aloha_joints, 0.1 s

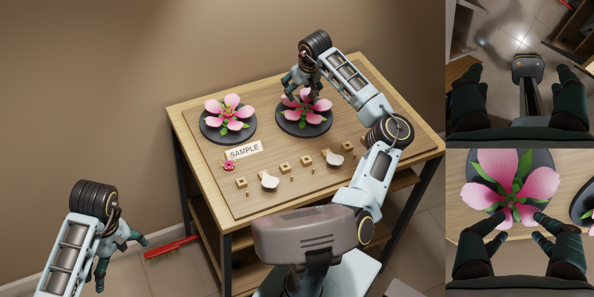R joints -29 92 46 75 -99 93 115, 425 -643 110, 20 -17 -97, 65 76 0, 42, tips 19 -29 131, 19 29 130, -19 29 131, -19 -29 131. L joints 115 35 -86 98 -66 104 -23, 426 108 188, 0 0 -100, 0 -100 0, 112, tips 19 66 131, 19 -66 131, -19 -66 131, -19 66 131. Torso joints 571. Base. Camera -63 353 1132, 40 -51 -76, -79 -61 -1
[2.009, 0.605, -1.505, 1.718, -1.158, 1.820, -0.394, 1.00, 0.019, 0.066, 0.131, 0.019, -0.066, 0.131, -0.019, -0.066, 0.131, -0.019, 0.066, 0.131, -0.504, 1.614, 0.798, 1.312, -1.727, 1.626, 2.015, 0.38, 0.019, -0.029, 0.131, 0.019, 0.029, 0.130, -0.019, 0.029, 0.131, -0.019, -0.029, 0.131, 0.571, 0.000, 0.000, 0.000]

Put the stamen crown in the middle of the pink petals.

[2.009, 0.606, -1.505, 1.718, -1.159, 1.820, -0.394, 1.00, 0.019, 0.066, 0.131, 0.019, -0.066, 0.131, -0.019, -0.066, 0.131, -0.019, 0.066, 0.131, -0.483, 1.599, 0.791, 1.391, -1.626, 1.654, 1.682, 0.39, 0.019, -0.030, 0.131, 0.019, 0.029, 0.130, -0.019, 0.029, 0.131, -0.019, -0.029, 0.131, 0.571, 0.000, 0.000, 0.000]
